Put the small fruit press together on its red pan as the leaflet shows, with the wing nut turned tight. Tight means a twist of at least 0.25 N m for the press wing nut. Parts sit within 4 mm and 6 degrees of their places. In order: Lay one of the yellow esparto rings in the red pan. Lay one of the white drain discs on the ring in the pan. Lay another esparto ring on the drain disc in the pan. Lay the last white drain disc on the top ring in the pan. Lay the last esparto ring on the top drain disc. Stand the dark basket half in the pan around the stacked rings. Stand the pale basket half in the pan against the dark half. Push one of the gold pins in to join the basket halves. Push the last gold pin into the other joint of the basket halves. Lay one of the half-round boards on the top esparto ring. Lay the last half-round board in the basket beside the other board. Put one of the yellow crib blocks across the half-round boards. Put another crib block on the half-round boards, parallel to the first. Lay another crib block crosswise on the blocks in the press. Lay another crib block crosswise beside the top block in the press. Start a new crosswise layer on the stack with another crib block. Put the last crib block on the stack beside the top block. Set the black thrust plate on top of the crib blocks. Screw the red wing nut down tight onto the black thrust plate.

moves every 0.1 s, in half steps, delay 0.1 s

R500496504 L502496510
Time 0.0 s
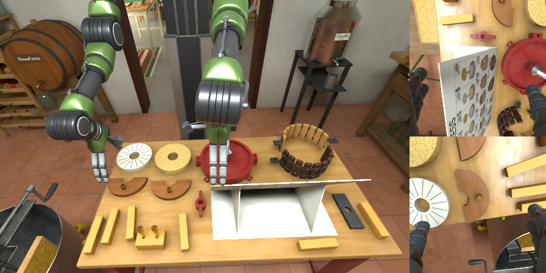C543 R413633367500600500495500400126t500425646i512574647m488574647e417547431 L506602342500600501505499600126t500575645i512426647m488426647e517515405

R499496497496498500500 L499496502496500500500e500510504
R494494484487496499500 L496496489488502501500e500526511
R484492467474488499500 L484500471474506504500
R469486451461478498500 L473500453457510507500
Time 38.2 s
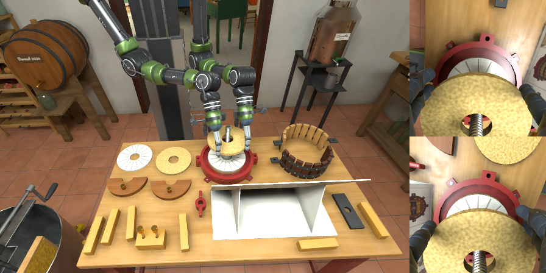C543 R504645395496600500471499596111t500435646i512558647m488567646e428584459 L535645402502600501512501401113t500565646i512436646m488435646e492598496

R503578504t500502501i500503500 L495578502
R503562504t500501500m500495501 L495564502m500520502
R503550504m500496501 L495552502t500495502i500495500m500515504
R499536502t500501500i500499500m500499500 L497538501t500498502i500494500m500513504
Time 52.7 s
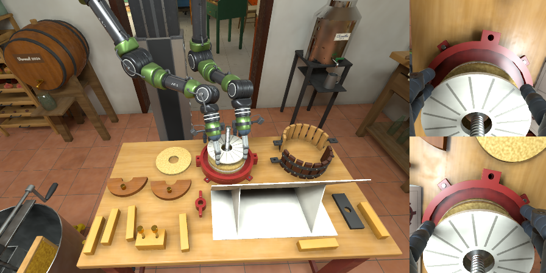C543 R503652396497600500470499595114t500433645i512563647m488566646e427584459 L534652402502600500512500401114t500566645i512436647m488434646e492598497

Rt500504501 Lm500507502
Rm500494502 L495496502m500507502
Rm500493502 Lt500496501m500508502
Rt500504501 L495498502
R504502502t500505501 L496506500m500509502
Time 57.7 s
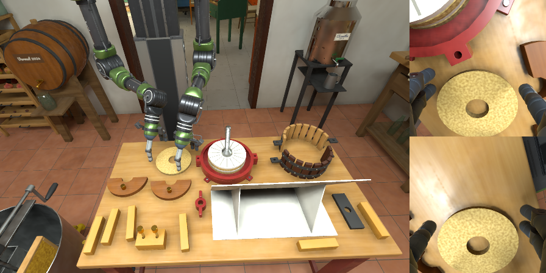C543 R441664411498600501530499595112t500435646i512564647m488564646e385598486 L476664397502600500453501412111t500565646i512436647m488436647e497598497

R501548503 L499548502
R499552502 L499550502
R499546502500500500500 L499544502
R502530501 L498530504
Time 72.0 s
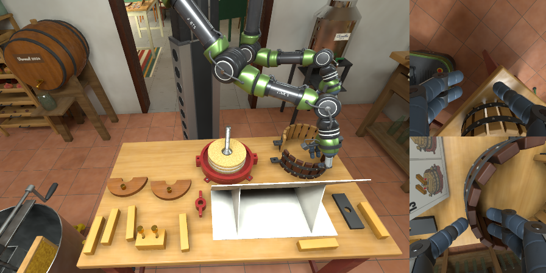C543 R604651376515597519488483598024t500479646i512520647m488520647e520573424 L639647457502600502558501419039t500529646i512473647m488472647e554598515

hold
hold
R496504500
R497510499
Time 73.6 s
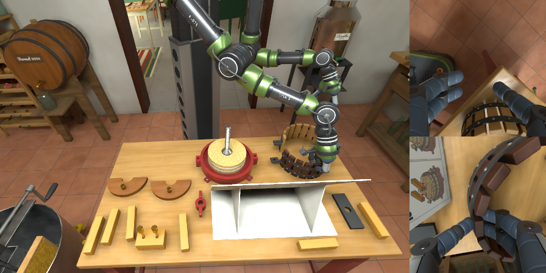C543 R605656376515597518489483598006t500489644i512512646m488512646e523571423 L639647457502600502558501419039t500529646i512473647m488472647e554598515

hold
Rm500479490
R497492502
R496484500
R494464499
R488444496
R468426487501502497500t500522488m500478489
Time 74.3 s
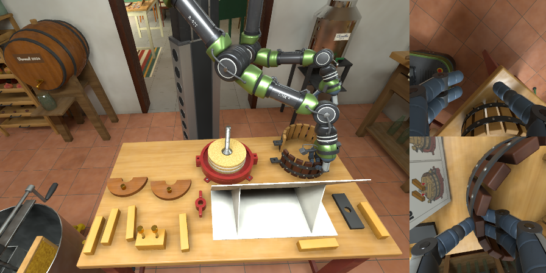C543 R604653376515597518489483598004t500491644i512511646m488512646e520573424 L639647457502600502558501419039t500529646i512473647m488472647e554598515

R441420478
R408422463502502499500
R385432459i500479489
R366440456501502502500
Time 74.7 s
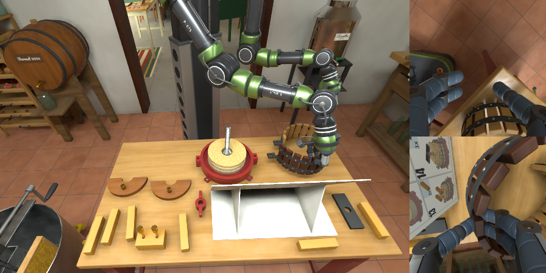C543 R593640371516597518490484598004t500491644i512512646m488512647e508583426 L639647458502600502558501419039t500529646i512473647m488472647e554598515

R361446462501502502500
R357454472
R355464483503504501500
R351476496
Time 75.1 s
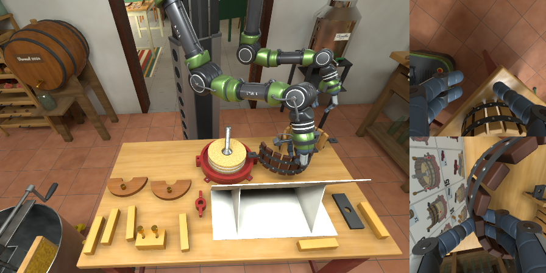C543 R569631365516597517491484598004t500491644i512512646m488512647e492590430 L639647457502600502558501419039t500529646i512473647m488472647e554598515

R349486508
R348494522501502502500i500478488m500476487
R352500531500502500500
R361504538501504502500
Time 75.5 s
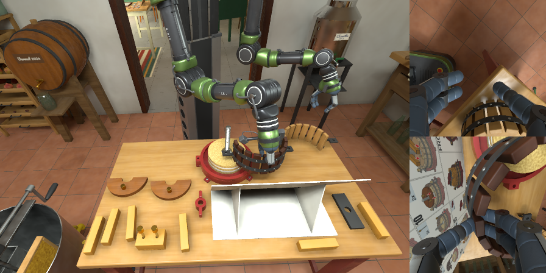C543 R542629366516597517493484598004t500491644i512512646m488512647e477596440 L639647457502600502558501419039t500529646i512473647m488472647e554598515

R375506541
R404506535t500521489
R433504525
R465502512
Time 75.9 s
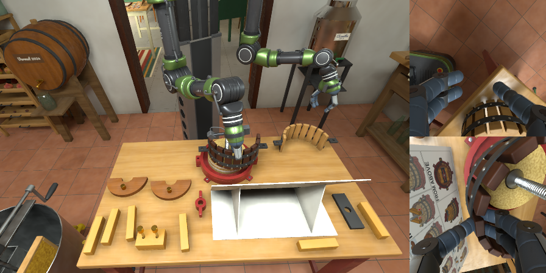C543 R522631373517597517495484599004t500491644i512512646m488512647e467598451 L639646458502600502558500419039t500529646i512473647m488472647e554598515

hold
R497498502502500499500
hold
hold
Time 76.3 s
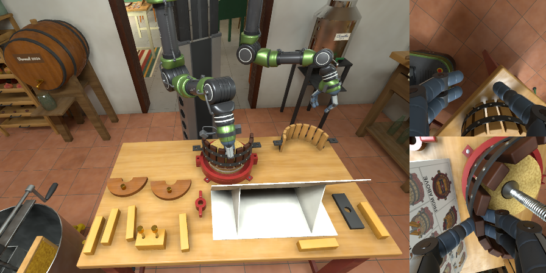C543 R519631374517597517495483598005t500491644i512512646m488512647e466598453 L639647457502600502558501419039t500529646i512473647m488472647e554598515

R498498501503502501500
R497500502504504500500
R497506502506504499500
R497512502507504496500
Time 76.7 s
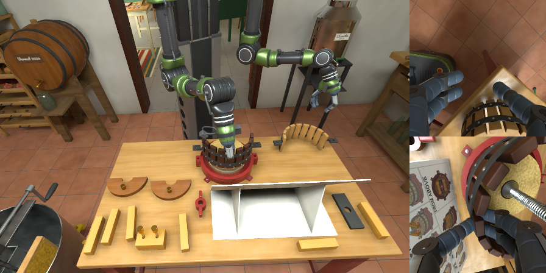C543 R519631374517597518496482598005t500491644i512512646m488512647e466598452 L639646457502600502558500419039t500529646i512473647m488472647e554598515

R498526504
R497536507
R496544509
R497544511t500520490i500477488m500475486
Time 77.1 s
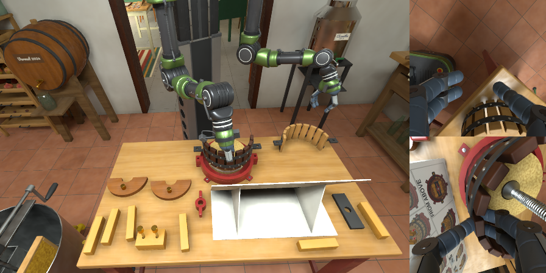C543 R518637374519596520497480598005t500491644i512512646m488512647e465598454 L639647457502600502558501419039t500529646i512473647m488472647e554598515

R498542508
R499538506
R499532503
R498526501
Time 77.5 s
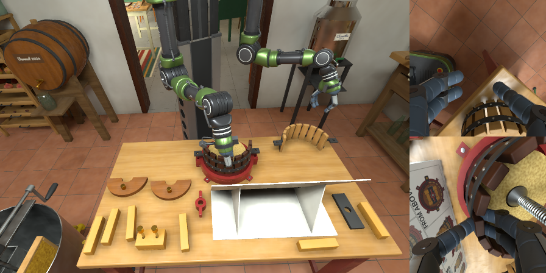C543 R518645375519596520497480598005t500490644i512512646m488512647e464598456 L639647457502600502558501419039t500529646i512473647m488472647e554598515

R498518501
R498512501
hold
hold
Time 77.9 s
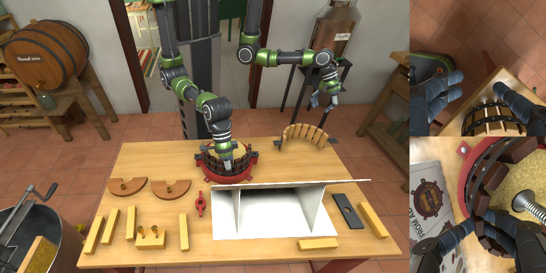C543 R518649375519596520497480598005t500490644i512512646m488513647e464598456 L639646457502600502558501419039t500529646i512473647m488472647e554598515

hold
R498496501
hold
R499494503500500500500
hold
R499496503
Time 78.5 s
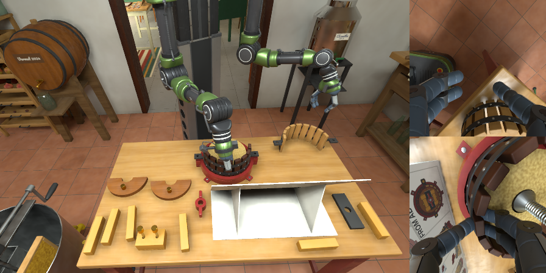C543 R518648375519596520497480598006t500489644i512512646m488513647e464598456 L639647457502600502558501419039t500529646i512473647m488472647e554598515

R498500501499500498500
hold
hold
hold
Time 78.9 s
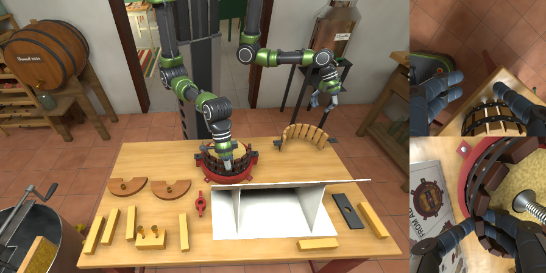C543 R518649375519596519497481598006t500489644i512512646m488513647e464598456 L639647457502600502558500419039t500529646i512473647m488472647e554598515

R499502503500500500500t500511496i500488495m500486494 L505492511
R499500503t500499500i500499500m500499500 L514482522
R499492503t500498500i500501500m500501500 L528466541
R499482503t500498500i500502500m500502500 L540452560498500501500
R510464508498500501500t500497499i500504499m500504499 L553438577
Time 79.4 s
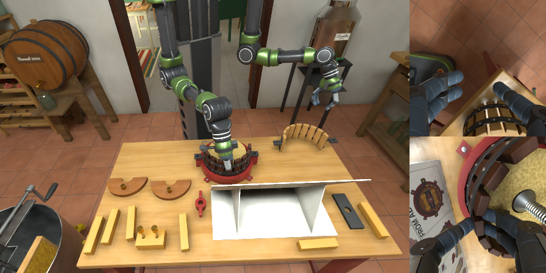C543 R518648376519596519497481598010t500486645i512513647m488514647e464598456 L642643462502600502558500419040t500529646i512473647m488472647e555598514

R523448518t500495500i500505500m500505500 L560430588498500501500
R549448537495500503500t500494501m500504500 L560430588498500501500
R575456555492500503500t500496501m500502500 L553438580
R599472570490500504500 L540452560
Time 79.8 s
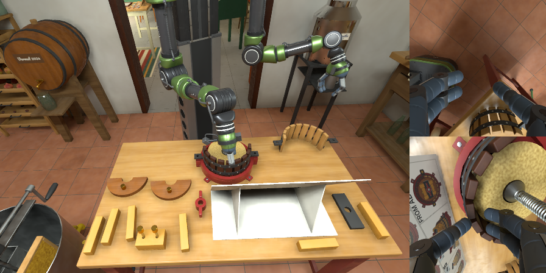C543 R524640379518597517497483599020t500481645i512518647m488519647e464598456 L652631477501600500558499419040t500529646i512473647m488472647e562598512

R613486582489500502500t500498500i500502500m500501500 L526468541501500502500
R621498584489500502500 L513482520
R622508586489500502500t500499500 L504492510
R621514587489500502500
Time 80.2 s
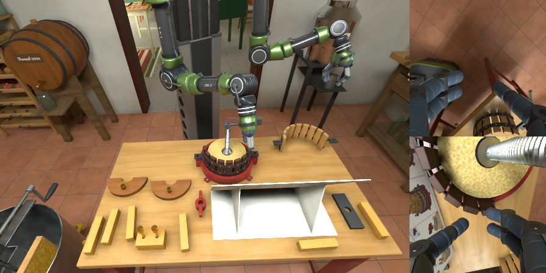C543 R545638393516598510498490599024t500479645i512520647m488519647e467598454 L657626484500600500558500419040t500529646i512473647m488472647e566598511

R621518587489500502500
R621520587489500502500
R621522587489500505500
R621522587489500505500
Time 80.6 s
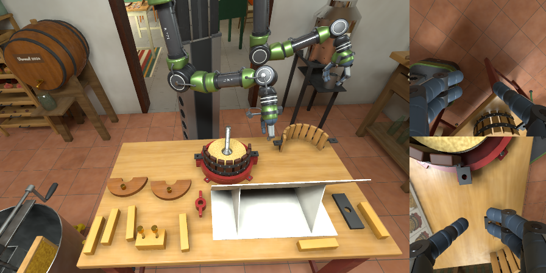C543 R567642409513599503498497600024t500479645i512520647m488520647e479597451 L657626484500600500558500419040t500529646i512473647m488472647e566598511

R621520587488500503500
R620520585489502502500
R617522585489500502500
R611526579489500502500
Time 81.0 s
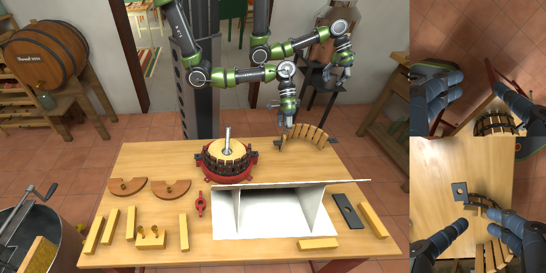C543 R589646424510599495499505600024t500479645i512520647m488520647e499592453 L657626484500600500558500419040t500529646i512473647m488472647e566598511

R597528571491500501500
R571524552494500501500
R545518533
R520510516497500499500
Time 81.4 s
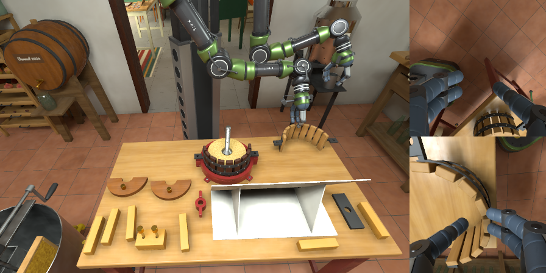C543 R605651435508599490499510599024t500479645i512520647m488520647e516583457 L658626484500600500558500419040t500529646i512473647m488472647e566598511

hold
hold
R498498501
hold
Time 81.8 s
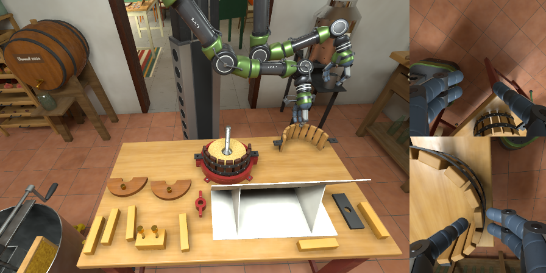C543 R607652437509599489499511599024t500479645i512520647m488520647e517582457 L657626484500600500558500419040t500529646i512473647m488472647e566598511

hold
hold
hold
R496508500
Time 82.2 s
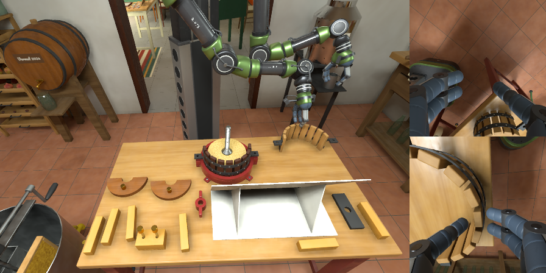C543 R607652437509599489499511599024t500479645i512520647m488520647e517582457 L657626484500600500558500419040t500529646i512473647m488472647e566598511

R496516500t500504500i500495500m500495500
R496522500m500494500
R497520499t500505500i500494499m500494499
Rt500505500i500494499m500494499
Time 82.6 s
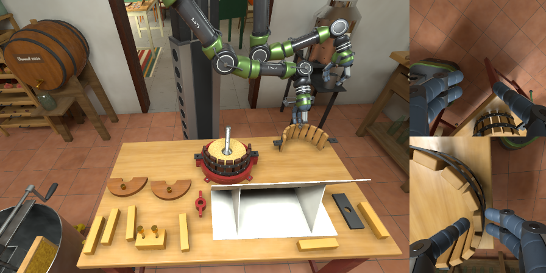C543 R607655437509599489499511599017t500482645i512516647m488515647e518582457 L657626484500600500558500419040t500529646i512473647m488472647e566598511

Rt500505500i500495500m500494500
Rt500505500i500496500m500498500
Rt500501500i500499500
Rt500510495i500493497m500491496
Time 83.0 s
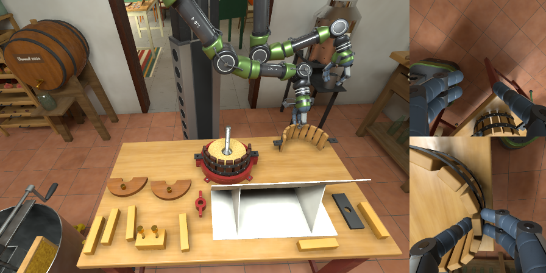C543 R607656437509599489499511599008t500487645i512512647m488512647e518582457 L657626484500600500558500419040t500529646i512473647m488472647e566598511

Rt500520489i500485493m500483492
R498500501t500526485i500479490m500478489
hold
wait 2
R497494499
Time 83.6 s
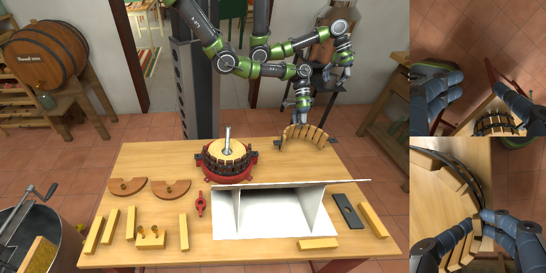C543 R607656437509599489499511599006t500488644i512511646m488511646e518582457 L657626484500600500558500419040t500529646i512473647m488472647e566598511

R496486500
R494464501
R486442504
R462426512
